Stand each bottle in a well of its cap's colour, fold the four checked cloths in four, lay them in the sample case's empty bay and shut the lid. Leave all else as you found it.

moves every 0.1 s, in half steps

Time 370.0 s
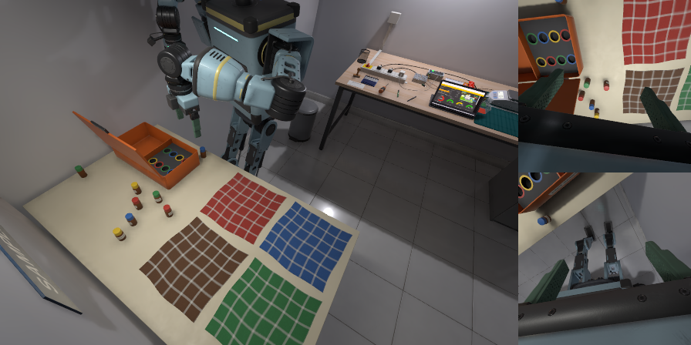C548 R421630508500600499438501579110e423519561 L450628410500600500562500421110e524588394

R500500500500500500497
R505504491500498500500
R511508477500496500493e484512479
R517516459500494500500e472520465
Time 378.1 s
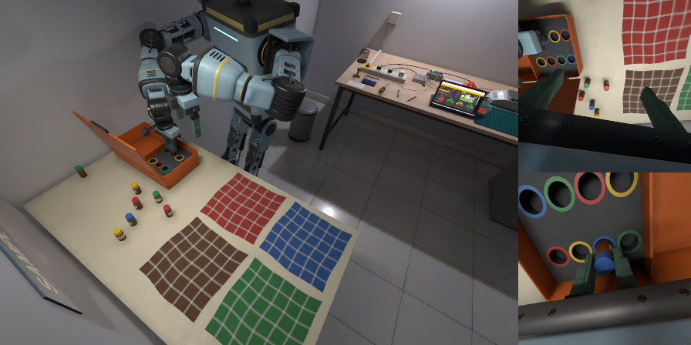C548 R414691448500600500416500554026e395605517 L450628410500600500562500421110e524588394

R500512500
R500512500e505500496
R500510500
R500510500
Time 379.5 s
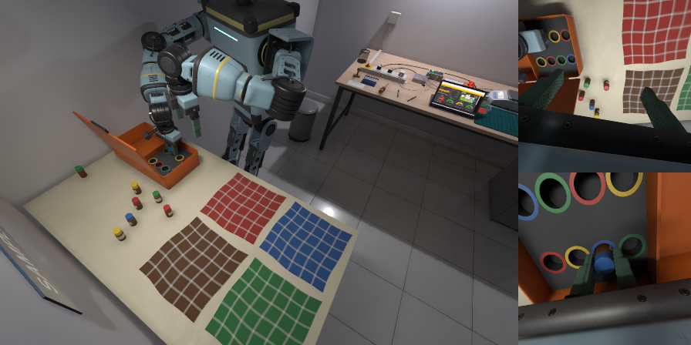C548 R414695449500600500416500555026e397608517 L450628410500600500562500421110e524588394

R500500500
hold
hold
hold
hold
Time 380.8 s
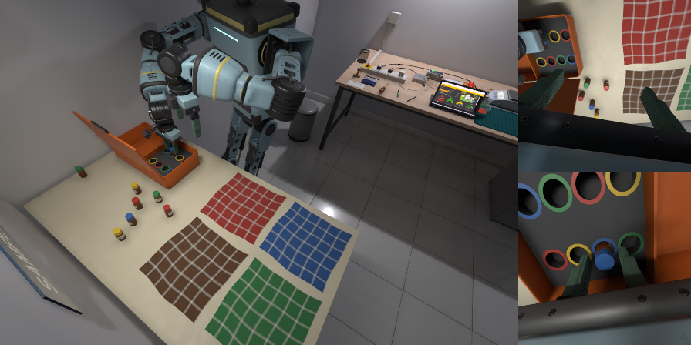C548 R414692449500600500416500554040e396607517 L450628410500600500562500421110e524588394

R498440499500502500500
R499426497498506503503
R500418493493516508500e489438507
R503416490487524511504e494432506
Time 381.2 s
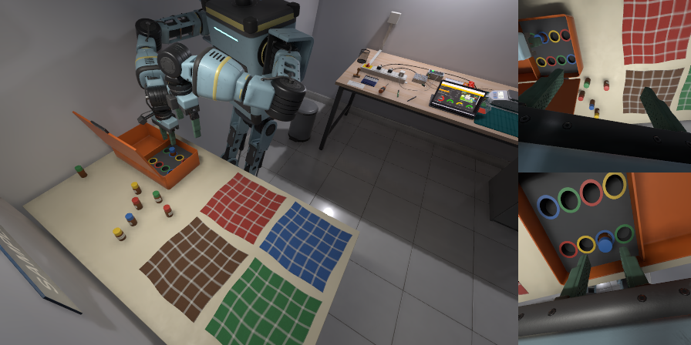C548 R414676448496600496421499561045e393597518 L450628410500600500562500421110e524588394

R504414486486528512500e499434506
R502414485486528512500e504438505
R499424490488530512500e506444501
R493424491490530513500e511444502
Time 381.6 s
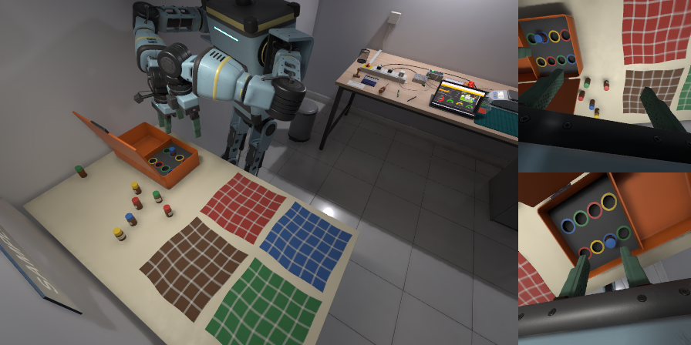C548 R414658445485598489436499577045e394583520 L450628410500600500562500421110e524588394

R494428494492530514500e514448499
R493428496492530514503e517450498
R492434498494530515500e520454498
R490434497494530515500e523456497
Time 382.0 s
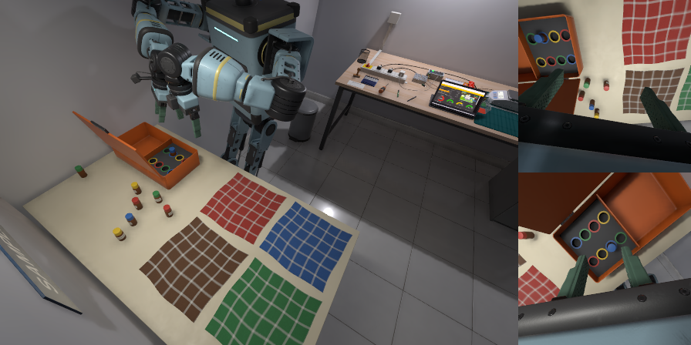C548 R412643444472595488456498590048e397572520 L450628410500600500562500421110e524588394

R490436497492530514500e523458497
R489442498493528512500e522464499
R490450501496522511500
R493458500497518510503
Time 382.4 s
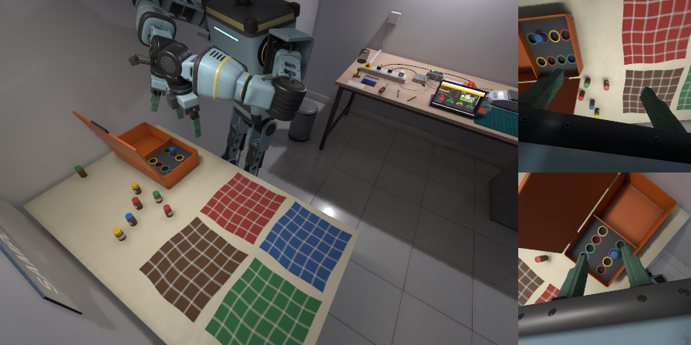C548 R410631444461592490474499596048e402564519 L450628410500600500562500421110e524588394

R495472501496514507500
R496480500497510505500
hold
hold
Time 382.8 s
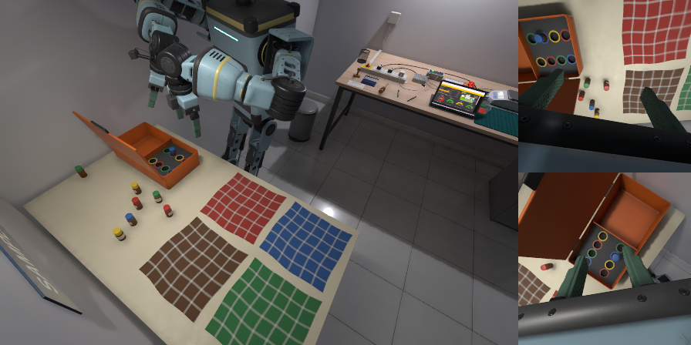C548 R410627444458590491480500598051e404561519 L450628410500600500562500421110e524588394

R500500500
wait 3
R499500502
R498500503 B501501500
R497500505 B501503501
R496502507 B501504501
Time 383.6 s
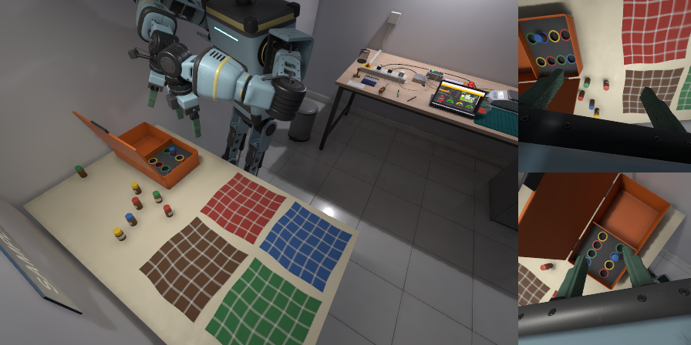C548 R409627445458590491479500598051e403561519 L450628409500600500562500422110e524588394

R497502510 B501504501
R495498513500502500500 B502505501
R494498515 B503506501
R494500515 B503507502
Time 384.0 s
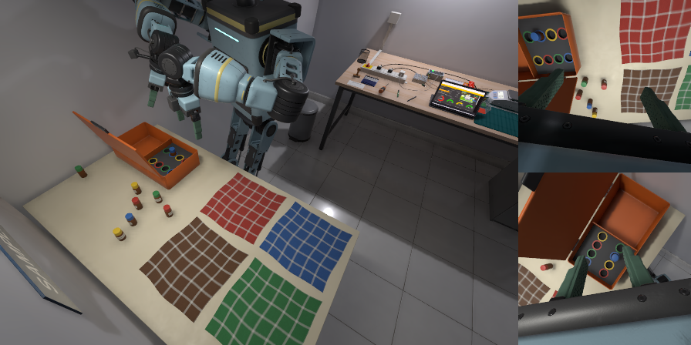C548 R409627445458590492480500598051e402561518 L452628407500600500562500422110e525588392

R493502517 B503508502
R493500519 B503509502
R491498523 B503509502
R490500524500502500500e489488519 B504510502
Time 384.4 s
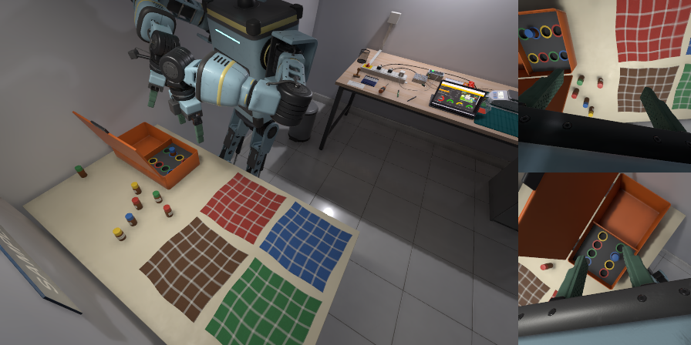C548 R409627445458590491479500598051e401559518 L454628403500600500563500422110e527588388

R489502526 B504511502
R489502526 B504512503
R491498527500502500500 B505512503
R490498529 B505512503
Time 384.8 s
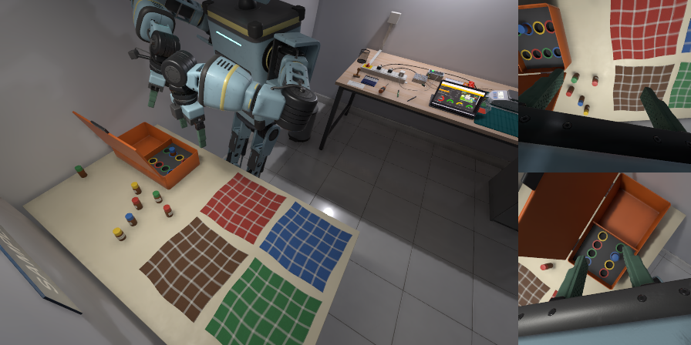C548 R409627445458590491480500598051e399557516 L456628397500600500563500423110e530588383

R486502531 B505513503
R485502533 B505514503
R488500532501502498500 B505514503
R490500533 B505515503
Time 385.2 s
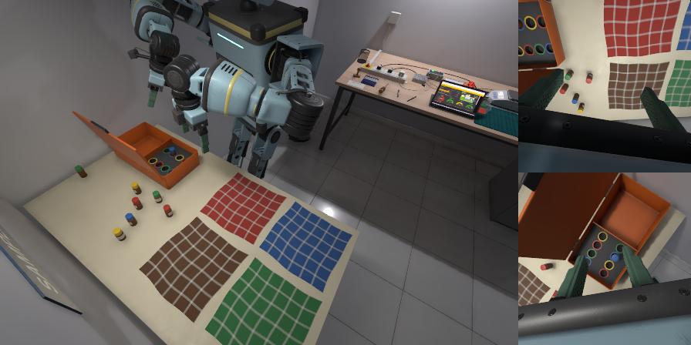C548 R409628445459591491480500598051e397557516 L459628391500600500564500423110e533588377

R488500537500502500500e487490530 B506515504
R486500536e489488531 B506515504
R486500536500502500500 B506516504
R485500538 B506516503
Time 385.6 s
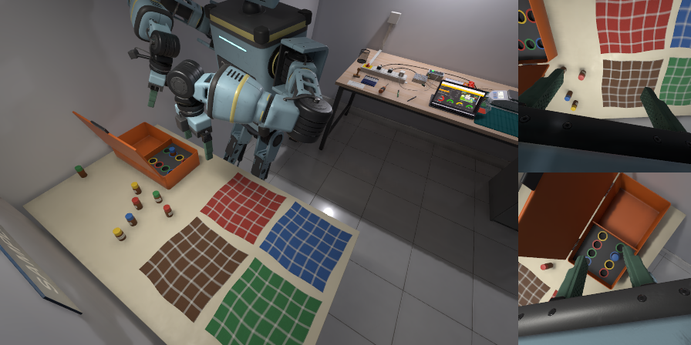C548 R409628445458591491479500598051e397555514 L462628385500600500565500424110e537588371

R486500536 B506516503
R485500538502502501500 B506516504
R486500540 B506516504
R487500539500502500500 B506516504
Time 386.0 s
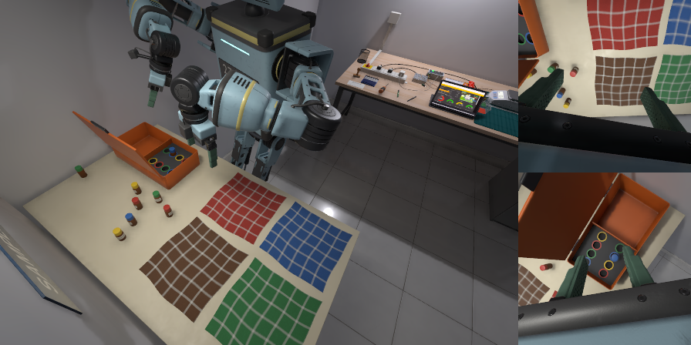C548 R409627445458590491480500598051e396554514 L467628376500600500566500425110e541588364

R486500536 B506516504
R486500536501502498500 B506516504
R486500536 B506516503
R485500538500502500500e492494537 B506516503
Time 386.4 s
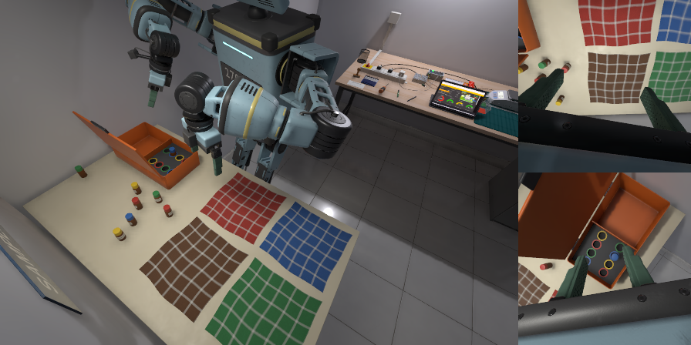C548 R409628445459591491480500598051e395554513 L471628369500600500567500425110e545588358

R486500536 B506515503
R489500535 B506515504
R489500535500502500500 B505515504
R487500534 B505514503
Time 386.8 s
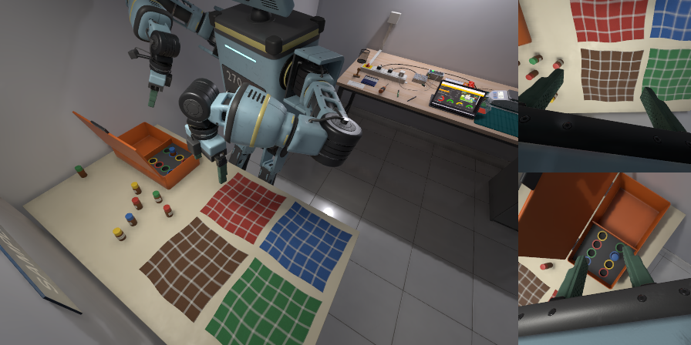C548 R409628445458590491480500598051e395554514 L474628362500600500567500426110e549588352

R488500532 B505513503
R488500532 B505513503
R487500530500502500500 B505513503
R489500526 B505512503
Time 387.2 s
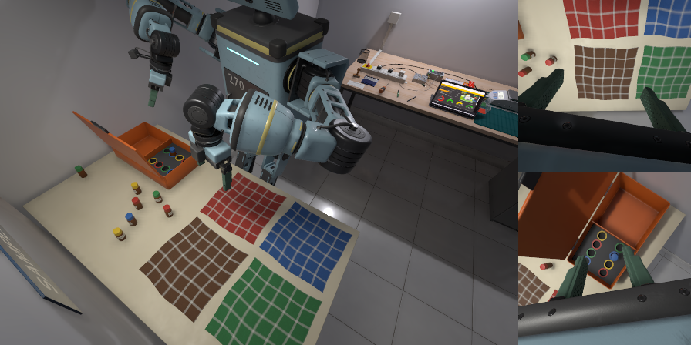C548 R409628445458590491480501598051e395555514 L478628356500600500568500427110e552588346

R490500524 B504511503
R491500527 B504511502
R492500525501502498500 B504510502
R492500521 B504509502
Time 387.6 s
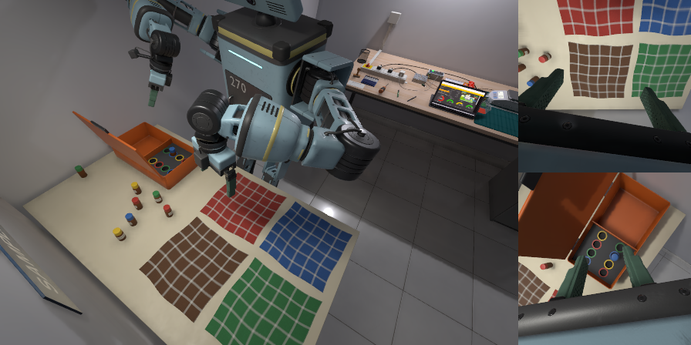C548 R409627445459591491480500598051e396556515 L481628351500600500569500427110e555588342

R492500518e502498520 B503509502
R492500518 B503508502
R495500516 B502507502
R495502516500502500500 B502506501
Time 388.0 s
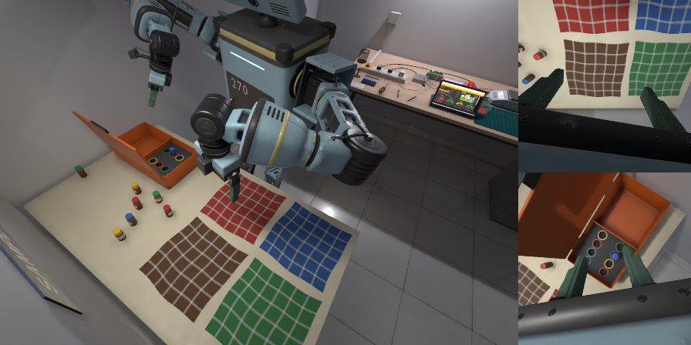C548 R409627445459591491479500598051e397557516 L483628347500600500569500428110e557588339

R495500513 B502505501
R495500509 B502504501
R496500507 B501503501
R499500506 B501502500
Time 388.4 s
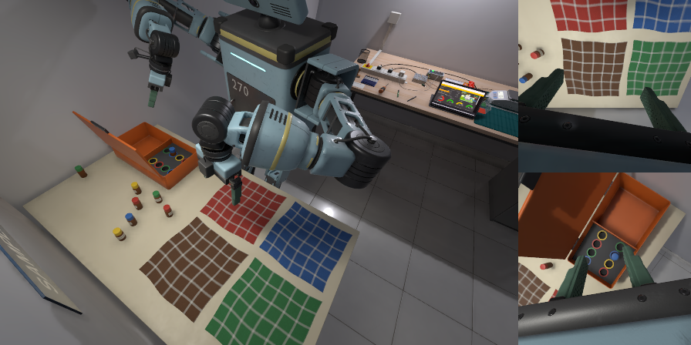C548 R409628445459591491480500598051e397557516 L484628345500600500569500428110e559588337

hold
R499500502
hold
hold
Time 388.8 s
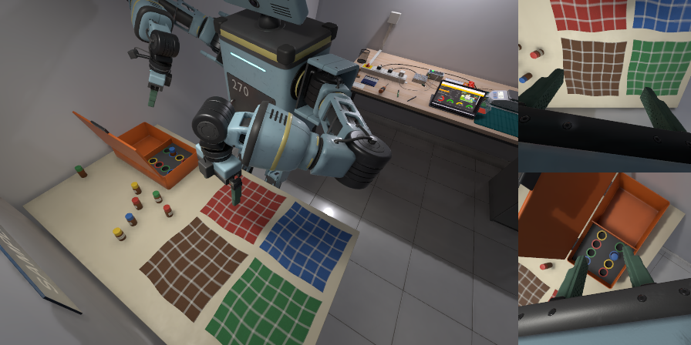C548 R409628445459591491480500598051e397558516 L484628345500600500569500428110e559588337

hold
R500498500
R500498500 L500506500e498512496
R500498500 L498516499501500498500e493528491
Re491512499 L498524499e491540488
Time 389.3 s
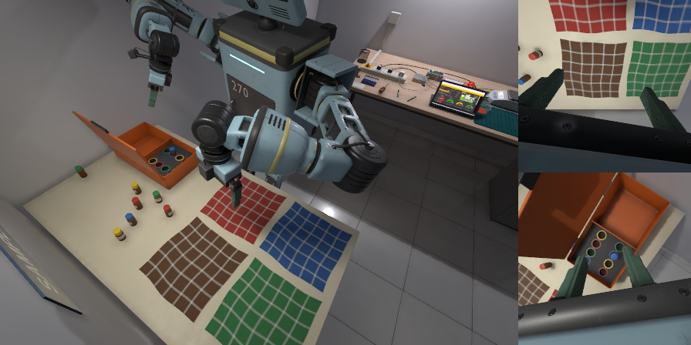C548 R409628446459591491480500598051e396558516 L484630345501600501569500428110e558591336

R500494500e490514501 L498522499e492544486
R500494500e488520500 L501526498500500500500e493550484
Re487524499 L502532501e491556483
R500496500499500502500e488528500 L500534500500500500500e490558482
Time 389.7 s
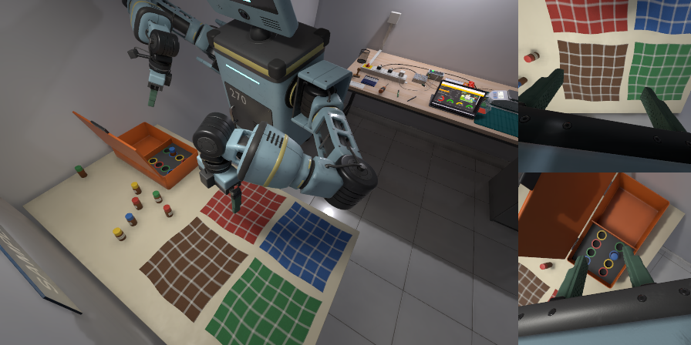C548 R409627445459591491480500598051e394563516 L484638345501600501569500428110e556602333

Re490532501 L500534500e490560482
R500498500e491536499 L500536500e489564484
Re494534499 L500536500e489564487
Re496534500 L500538500e491562488
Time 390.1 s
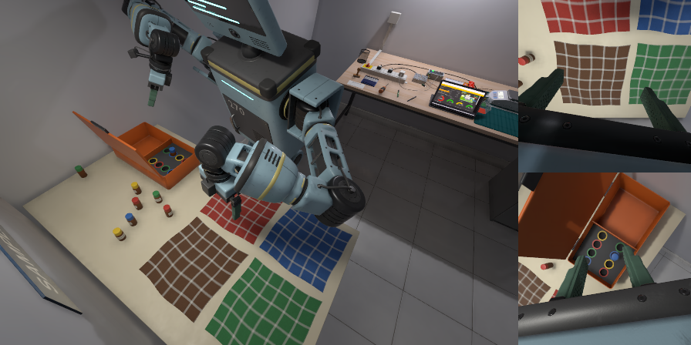C548 R409627446458590491480501598051e392570516 L484646345501600501569500428110e554616329

Re496536500 L502540501e490562489
R498500499e498534499 L502538501e492560490
Re498532499 L500534500e491558492
Re499532497 L500532500e490554494
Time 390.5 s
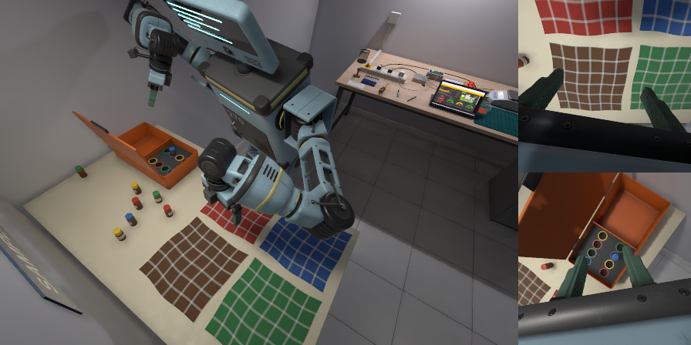C548 R409627445458590491480501598051e391578516 L484655345501600501569500428110e552629327

R500502500e501530498 L500530500499500502500e492548493
Re501526498 L500526500e494540494
Re501520498 L500520500e496528495
Re501514498 L500516500e499516497
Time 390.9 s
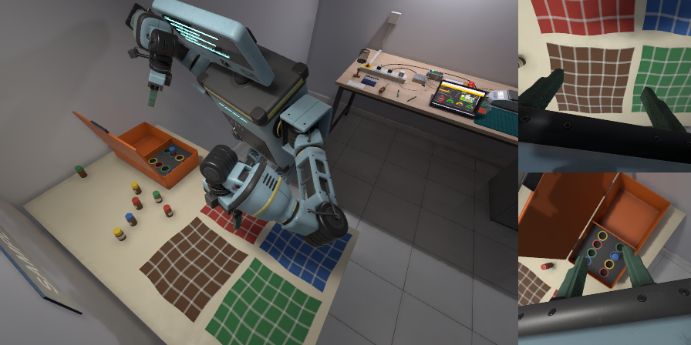C548 R409627446458590491480501598051e391583516 L484660345500600500569500428110e550638326

R498504499 L500514500e501512498
hold
R500502500
hold
R500502500501500498500
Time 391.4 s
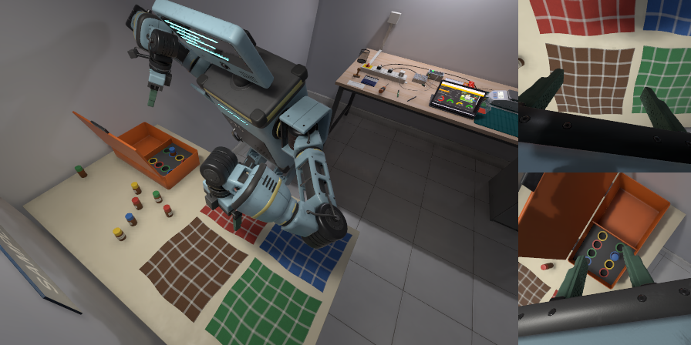C548 R409627445458590491480501598051e391585516 L484661345500600500569500428110e550639326

hold
hold
hold
L498502508502500501500
L492502518506502501500e494496499
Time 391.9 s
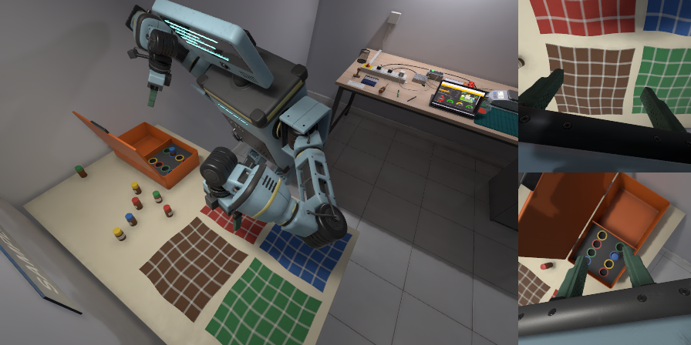C548 R409627445459591491480500598051e391585516 L484661346500600501569501428110e550639326

L486502531512504500500e490490497
L481502544519504499500e485486498
L478502557523506500500e482482499
L478500568526506499500e482478499
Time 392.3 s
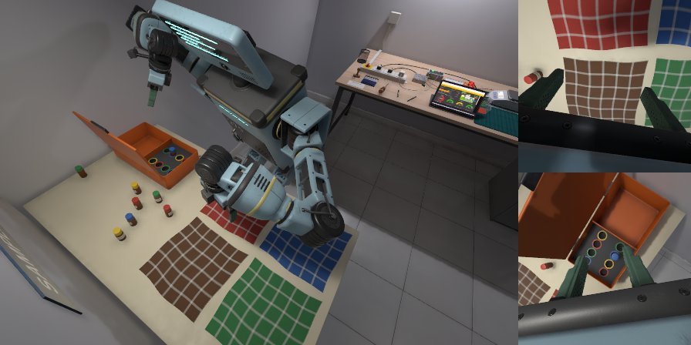C548 R409627445459591491480500598051e391585516 L480661355500599514566510426110e547636325

L478498580533504496500e478476498
L479492587536500494500e475472499
L482488594540496491500e474468501
L482480598542492488500e473460503
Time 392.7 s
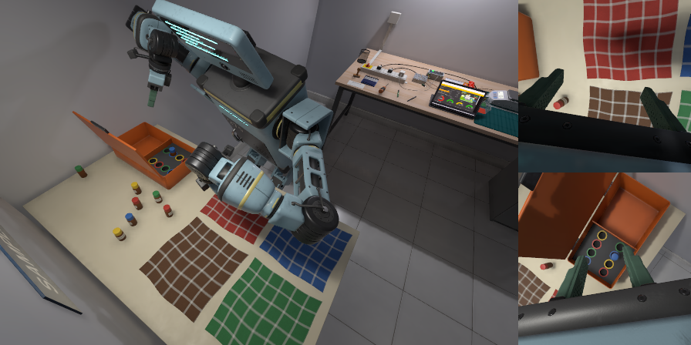C548 R409627445459591491480500598051e391585516 L475660373505592539567526431110e542630325

L482474598542486483500e473460503
L481468596543480479500e474452505
L475464590545474475500e475452506
Re498502499 L467460580542466472500e475446511
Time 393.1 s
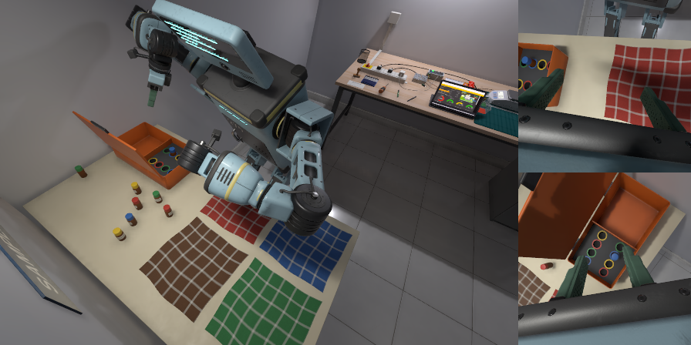C548 R409627445459591491480500598051e391585516 L471653394510574567580534451110e535620327

L459462569540458468500e479448513
L449462556535454467500e482442515
L437470540532448465500e480444518
L428476520527444465500e484448519
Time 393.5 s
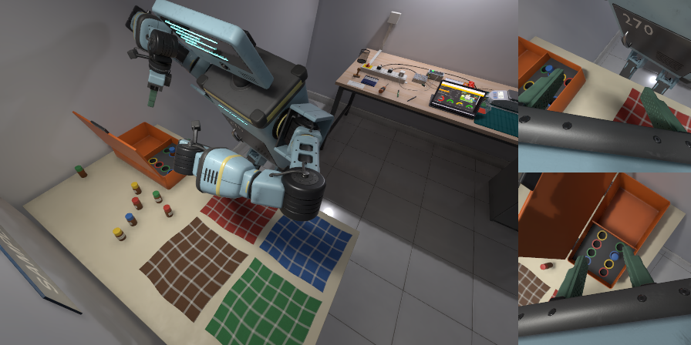C548 R409628445459591491480500598051e391585516 L460645406499552585598519490110e531608330

L424482504522440467500e491446520
L422490487518438469500e494446522
L423496469515438471500e496450523
L427502455511440474500e498454522
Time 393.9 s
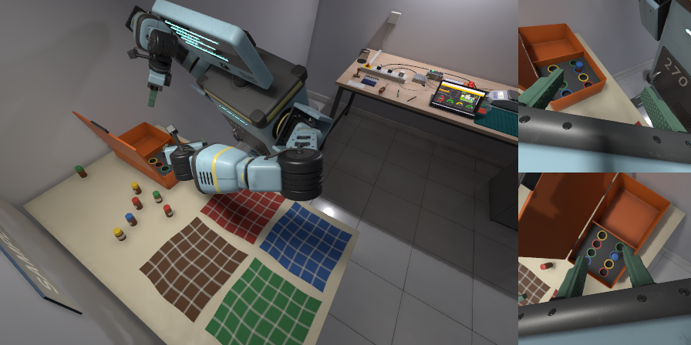C548 R409628445459591491480500598051e391585516 L443643404471543585593494535110e529596335

L434504447509444477500e501456522
L444506441507448481500e502462520
L452508439505452484500e503466518
L462506443504458486500e502470517
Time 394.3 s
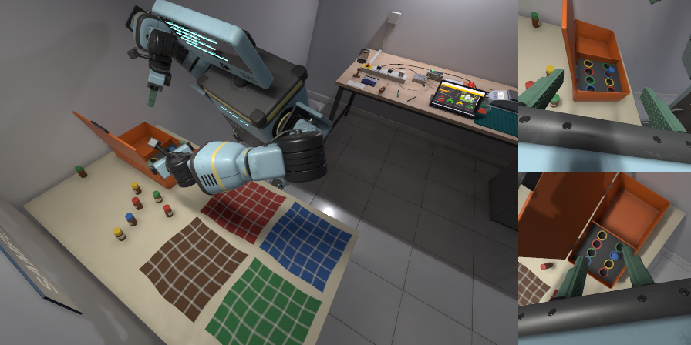C548 R409627445459591491480500598051e391585516 L430644391446545571570478568110e529588339

L472506449502466489500e503476515
L481504461500474493500e503484511
L489504475500484496500e503490506
L495500488501492498500
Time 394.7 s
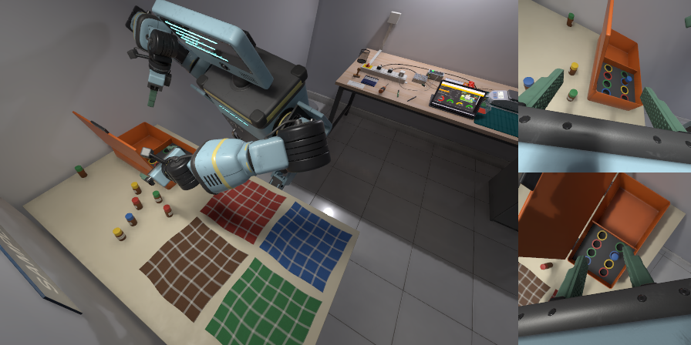C548 R409627445459591491480500598051e391585516 L426645382435548560554473580110e529584341

hold
hold
L500500500
hold
L496500502500500500497
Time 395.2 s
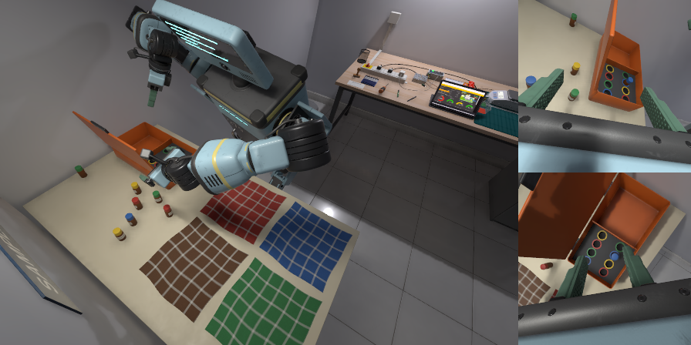C548 R409627445459591491480500598051e391585516 L426645382435548559553473580110e529584341

L485502510e488508497
L473504519e477516496
L461506526498500499497e465522496
L454508531
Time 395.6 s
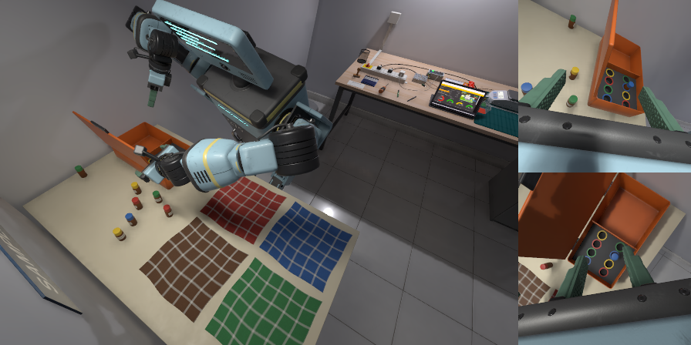C548 R409627445459591491480500598051e391586516 L419646386435549559553473581104e524587341

L450512533500500500497
L451516536
L454520535500500500497
L460520532
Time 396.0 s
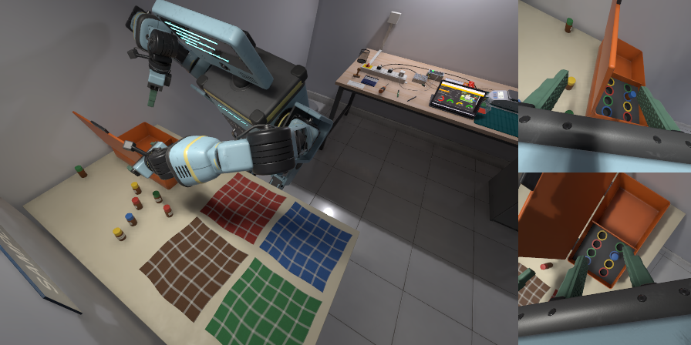C548 R409627445459591491480500598051e391585516 L410649393435549559553473581098e513590344

L468520527500500500497
L477520524
L484516516499498502497
L489510510
